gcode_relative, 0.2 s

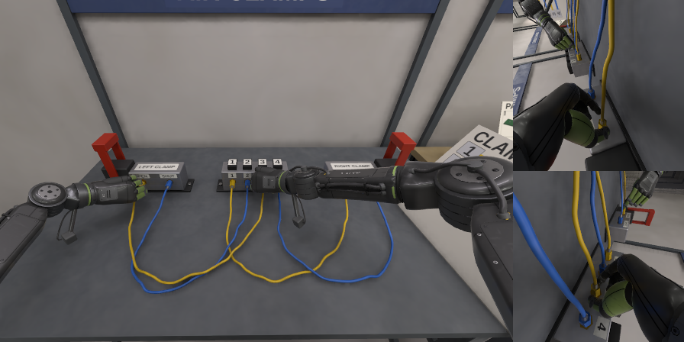R 671 -21 51, 81 0 -58, -1 100 -1, 8, tips 17 31 124, 16 64 125, 6 43 70, -10 41 62, -21 40 56. L 636 379 52, 85 1 -52, -2 100 0, 13, tips 16 -27 125, 15 -67 126, 6 -43 74, -10 -40 66, -21 -39 59. Base. Head 0 37. Camera 109 2 532, 79 0 -61, 0 -100 0

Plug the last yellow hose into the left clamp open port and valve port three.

T1 G91 G1 X0.0 Y0.0 Z0.0 A0.0 B0.0 C0.0 S13.3
T1 M100 (middle) 0.0 -0.2 1.5
T1 M100 (ring) 0.0 -0.2 0.9
T1 M100 (little) -0.2 -0.6 1.7
T2 G91 G1 X0.0 Y0.0 Z0.0 A0.0 B0.0 C0.0 S9.1
T2 M100 (thumb) 0.0 -4.3 -1.2
T2 M100 (index) 1.1 3.5 -1.0
